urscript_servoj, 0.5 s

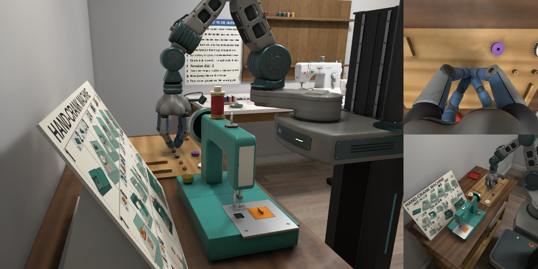R joints 48 -46 21 126 0 33 -47, 485 -134 42, 0 0 -100, 70 71 0, 8, tips 0 -13 157, 12 0 157, 0 14 157, -15 0 157. Torso joints 580. Base. Camera 657 812 324, -26 -93 -26, -96 27 0
servoj([0.8309, -0.7943, 0.3652, 2.1995, -0.0001, 0.5768, -0.8254])
rq_move(242)
set_thumb([0.000, -0.013, 0.157])
set_index([0.012, 0.000, 0.157])
set_middle([0.000, 0.014, 0.157])
set_ring([-0.015, 0.000, 0.157])
set_torso([0.580])
set_base([0.000, 0.000, 0.0000])

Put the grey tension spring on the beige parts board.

servoj([0.8254, -0.7924, 0.3983, 2.1992, 0.0002, 0.5438, -0.8219])
rq_move(255)
set_thumb([0.000, -0.009, 0.155])
set_index([0.005, 0.000, 0.154])
set_middle([0.000, 0.007, 0.153])
set_ring([-0.009, 0.000, 0.154])
set_base([0.000, 0.000, 0.0004])
